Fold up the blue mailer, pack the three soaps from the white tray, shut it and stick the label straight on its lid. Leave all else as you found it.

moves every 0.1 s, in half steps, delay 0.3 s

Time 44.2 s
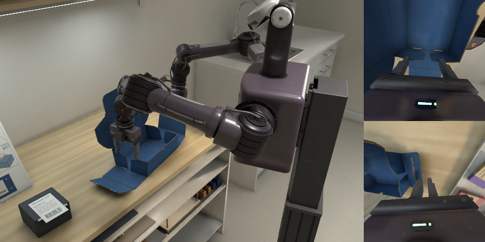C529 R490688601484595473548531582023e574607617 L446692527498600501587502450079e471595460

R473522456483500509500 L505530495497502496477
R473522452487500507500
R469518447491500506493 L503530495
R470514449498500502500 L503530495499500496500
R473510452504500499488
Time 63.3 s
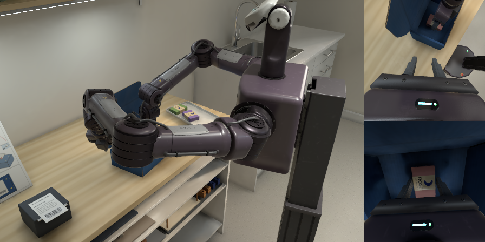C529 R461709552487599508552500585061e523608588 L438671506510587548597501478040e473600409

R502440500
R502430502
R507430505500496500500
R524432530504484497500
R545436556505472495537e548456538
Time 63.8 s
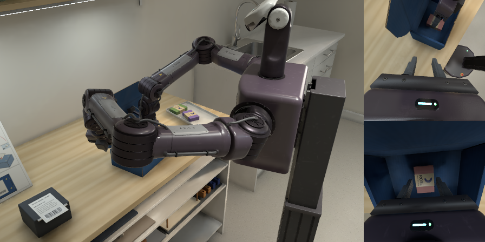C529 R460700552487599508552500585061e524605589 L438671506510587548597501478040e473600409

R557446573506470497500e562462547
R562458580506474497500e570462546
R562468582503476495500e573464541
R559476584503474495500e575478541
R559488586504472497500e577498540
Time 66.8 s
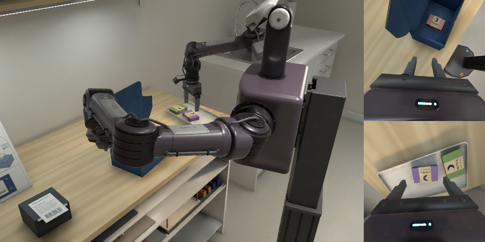C529 R513694637500600500454500589098e581603617 L438671506510588547597501478040e473600409

R502550498
R502524498500500500487
R504504497
hold
R502494498
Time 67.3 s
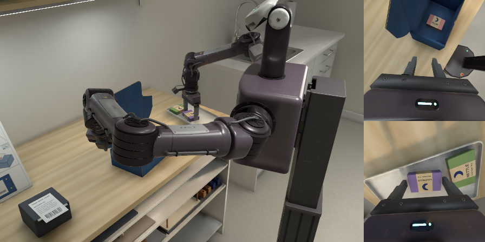C529 R513708638500600500453500588086e578608617 L438671506510588547597501478040e473600409

R500472498
R499446492
R485436462502496502500
R471436432504492501500
R462442416504490501500
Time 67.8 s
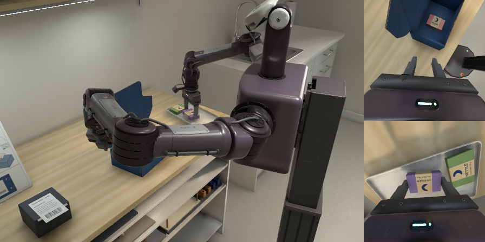C529 R513705637500600500453501588083e578608617 L438671506510588547597501478040e473600409

R458448410502492502500
R458454408502492502500
R458456410503492504500e453472489
R458456410505490505500e450458483
R458454410507488507500e450460481
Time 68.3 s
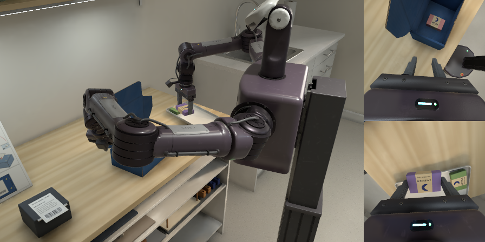C529 R503689618499600503447497585083e577603616 L438671506510588547597501478040e473600409

R458456408510484510500e451462479
R456462409515480513500e450450471
R452470409520476519500e445454466
R450478410522474520500e436466463
R450490408522474518500e422474454
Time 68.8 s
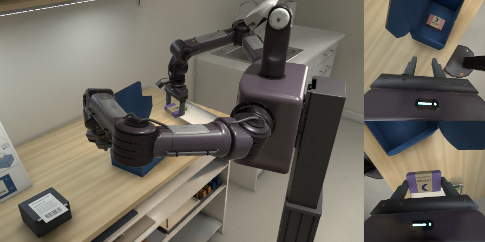C529 R491678593491599510438486577083e566593612 L438671506510588547597501478040e473600409

R448500408521476516500e414480445
R448510408516480511500e408490434
R446512409512482508500e411498427
R444516411506486501500e417506426
R445520413499488494500e425516427
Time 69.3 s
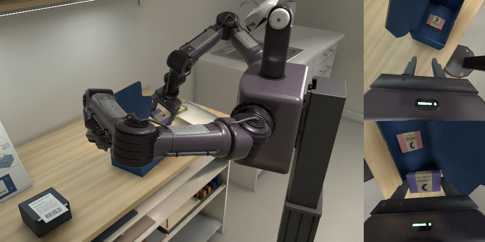C529 R476675568471592526426461555083e547584601 L438671506510588547597501478040e473600409

R445526415489492484500e434526433
R447528423479496474500e444536439
R455530445468500461500e452546450
R467528468461504455500e458544449
R483514487472504471500
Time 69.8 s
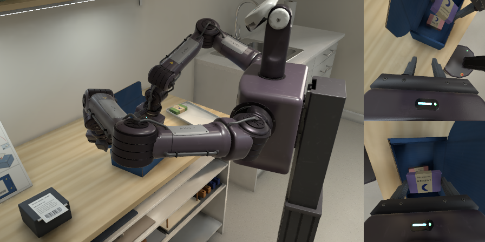C529 R460681544475595521418468547083e525586581 L438671505510587548597501478040e473600409

hold
R504496501
hold
R502502502
R503536504
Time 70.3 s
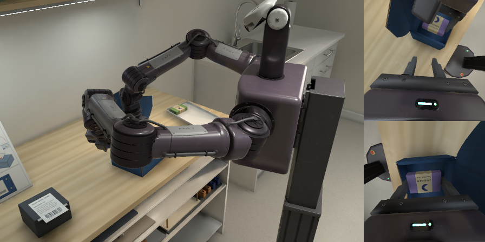C529 R453686537501600500415501552083e516594571 L438671506510587547597501478040e473600409

R503570506
R503584506
R503580504
R504558501
R504534499500500500507
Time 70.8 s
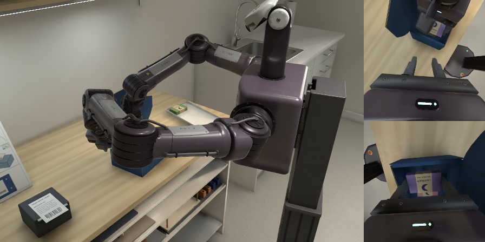C529 R453696537500600500415500552083e515598571 L438671505510587548597501478040e473600409

R504514499
hold
hold
R504492501
R504468501e502480498
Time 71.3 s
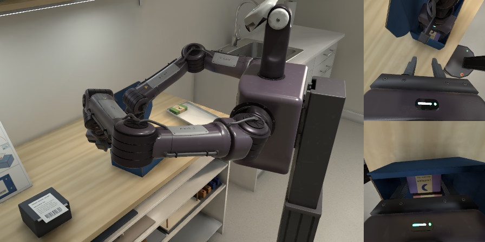C529 R453708537501600500415500552090e513607570 L438671505510587548597501478040e473600409

R502442502e506462501
R505430503
R507426505503496504500
R514418510519484517500
R523410516538470527500
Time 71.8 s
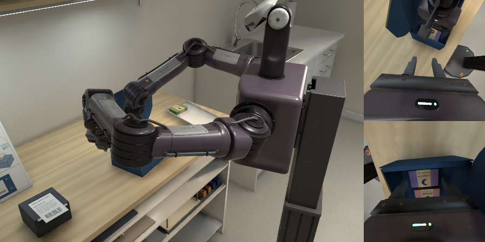C529 R453700538500600500415500552090e514602571 L438671506510587548597501478040e473600409

R540414527547464532500e534416498
R552426537551464531500e539418493
R562442549552466527500e540418476
R570456560553468522511e535428471
R572470570552470517500e529440462
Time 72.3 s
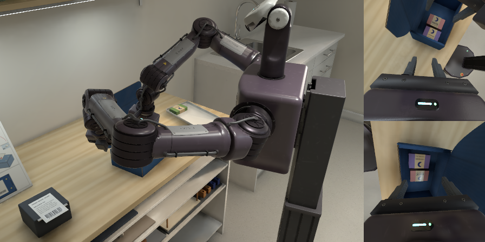C529 R460677542476594526409470527090e521584573 L438671505510587548597501478040e473600409

R570480576551472511500e522452453
R563488586550474505500e507480472
R556494591545476500500
R545504597537478489500
R531510600527482481500
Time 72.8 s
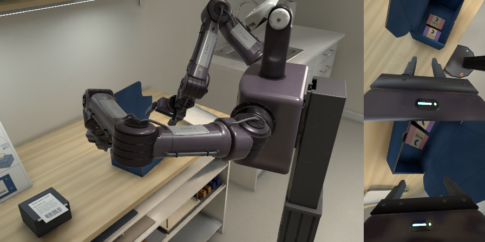C529 R478668561450566555415452479101e531565564 L438671505510587548597501478040e473600409

R521512590514486477500
R514512575503488475500e569506603
R511512569497488472500e590532631
R511514569490490469500e607554636
R511514569486490468500e609560612
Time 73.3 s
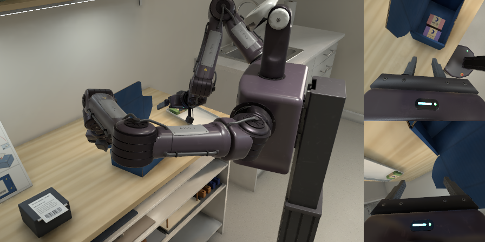C529 R487669586447559561416473453101e537564573 L438671506510587548597501478040e473600409

R512514571483488465500e600564585
R515516581475486456500e588572569
R523516589467484453500e565576553
R528518592465486458500e535568536
R530522592471486465500e504556522
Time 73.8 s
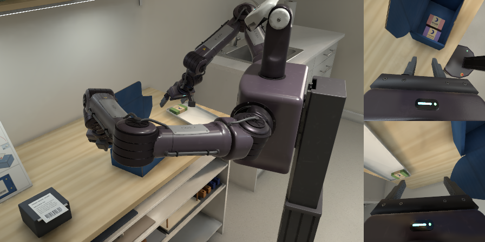C529 R489674606464581547416494446101e565576605 L438671506510587547597501478040e473600409

R528526592477488474500e490540512
R524526593483490483500e487534509
R520532592488490492500
R515540589493490497500e481534506
R510548586496490503500e481538506
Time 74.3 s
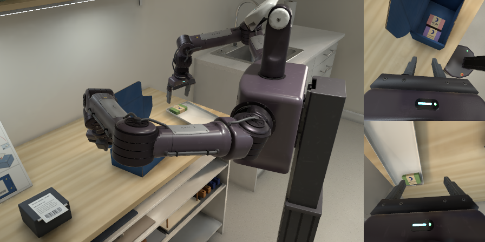C529 R496680632490598518423504436101e575593614 L438671506510588547597501478040e473600409

R507548570497490505500e480536504
R503526538e488526502
R500504508e490510500
Re494502499
hold
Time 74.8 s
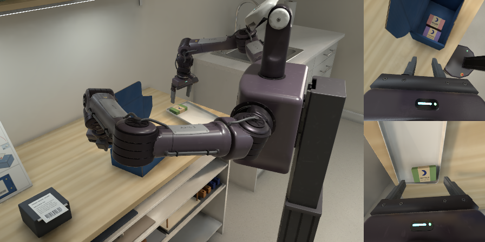C529 R499693654490599510429500429101e572603616 L438671506510588547597501478040e473600409

hold
R498522498
R494542499500498500500
R492546500
R494540499
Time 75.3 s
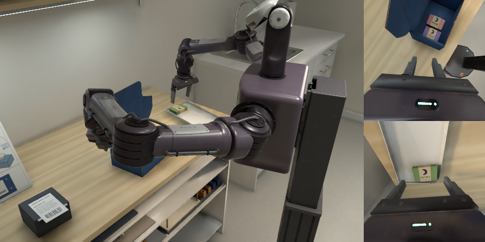C529 R499693654489599511429500429101e572604616 L438671506510588547597501478040e473600409

R496534501
R498528500500500502479
R500516498
hold
hold
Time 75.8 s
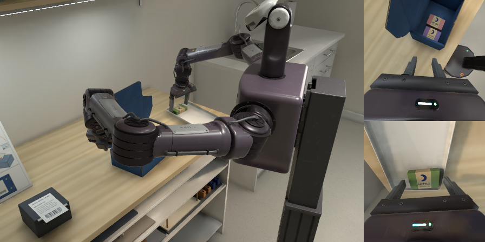C529 R497705655489599511430500429101e567609616 L438671506510588547597501478040e473600409

hold
hold
R502492498
R502472498
R502448491500502500500
R498436458500514502500
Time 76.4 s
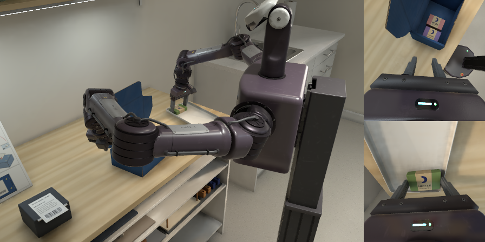C529 R497707655489599511430500429083e567610616 L438671506510588547597501478040e473600409

R495438420500528502500
R491446402500528502500
R491454398501524504500
R491458398501524504500
R491458398501524504500
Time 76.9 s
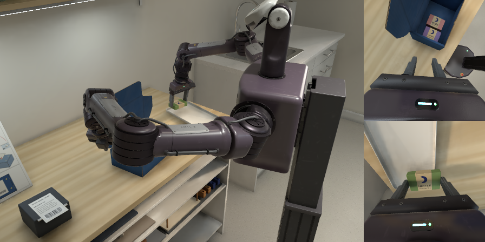C529 R496695647489599512423499437083e572606616 L439671506510588547597501478040e473600409

R488458396501524504500e474478493
R488460396501528506500e467462488
R486462397504536511500e460454483
R484466397505544515500e451450477
R478474396504554520500e435450470
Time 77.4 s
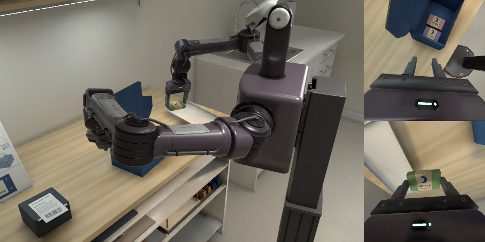C529 R493683619488598516410496456083e573603616 L438671506510588547597501478040e473600409

R474482397504560522500e420442456
R470490398502558522500e407440438
R466498399499556518500e402446425
R461510404494552509500e398464416
R453522411485548499500e404484414
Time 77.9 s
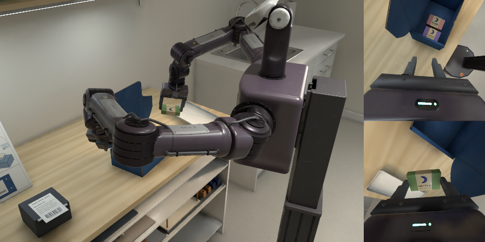C529 R487675591483595527402482498083e559588609 L438671506510588547597501478040e473600409

R450540438474540479500e415514431
R450546471465530464500e423532439
R468530492475516474500e452524460
hold
hold
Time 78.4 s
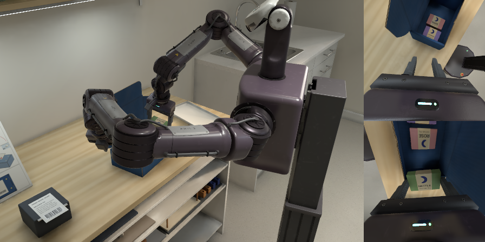C529 R475680567496597525412485545083e533581588 L438671505510587548597501478040e473600409

hold
hold
hold
hold
R501500504
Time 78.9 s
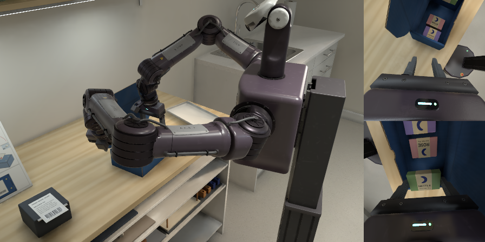C529 R471684566508599513415500552083e528583583 L439671506510587548597501478040e473600409

R503500504
hold
hold
hold
R504534499
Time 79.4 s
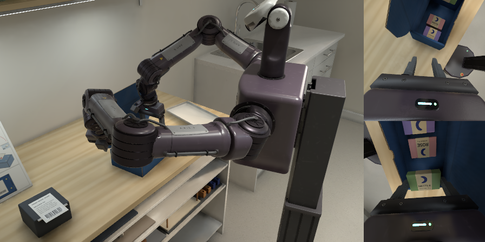C529 R470685566508599514415500552083e527584583 L438671506510587547597501478040e473600409

R504572499
R504586499
R502580500e478566504
R504558501e484554503
R504534501500500500507e491526498
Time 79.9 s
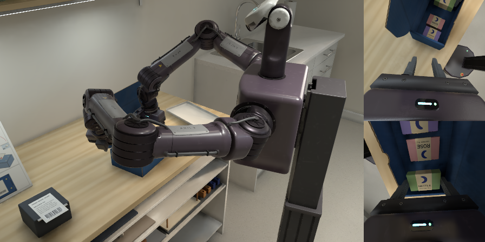C529 R470695566508599514414500552083e525588583 L438671506510587548597501478040e473600409

R504512499
R504502499
hold
hold
hold
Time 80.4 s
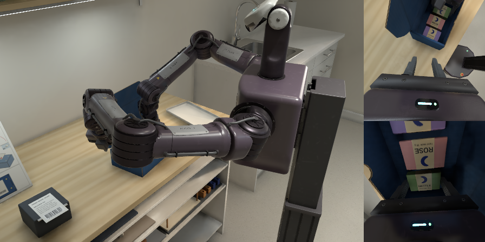C529 R471707566508599514414500552083e522598584 L438671506510587548597501478040e473600409

R502494500
R502468500
R502440500
R502430498
R506430499499500504500
R517426503499500525500
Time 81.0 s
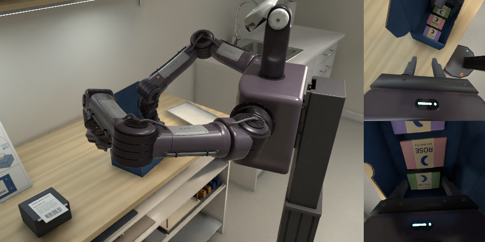C529 R470704566508599514414500552090e523597584 L438671506510587548597501478040e473600409

R530424509501498547460
R548426515498498555460
R559436521494500552460
R560460535485504539500
R554486551475510527500
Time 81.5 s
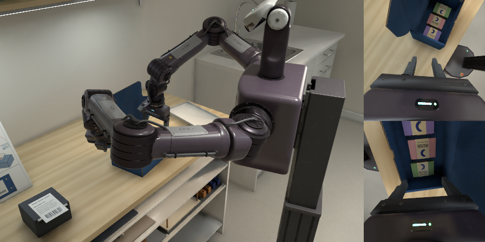C529 R473684566490598514416484551090e537586595 L438671505510587548597501478040e473600409

R543512563463516507463e632586550
R532528571453518489500
R520540574447518488500
R513540567446516496500
R510526543465510500500
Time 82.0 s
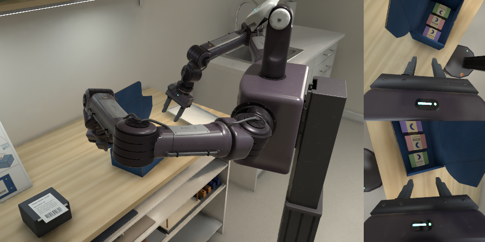C529 R487676578459591499428469563052e578597615 L439671506510587548597501478040e473600409

R507506515488504500500
R502498498
hold
hold
hold
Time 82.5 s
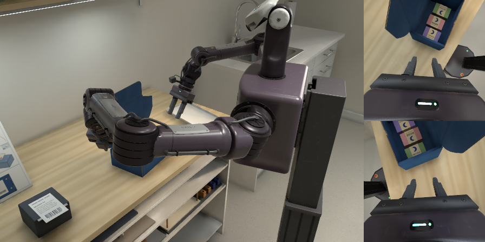C529 R491684592462587470435499576044e591608617 L439671506510588547597501478040e473600409

hold
hold
hold
R501496496
R503496495
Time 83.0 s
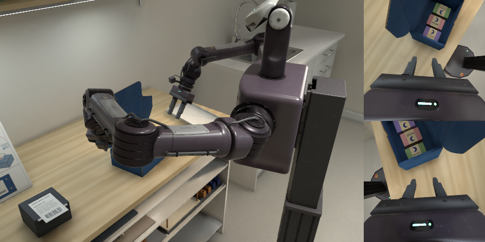C529 R491684592462588470435498576044e591608617 L438671506510588547597501478040e473600409

hold
hold
R502498498
R502492498 L502494498
R502482498e494480501 L502482498e497484507
R502468498e494462501 L502466498e495468507
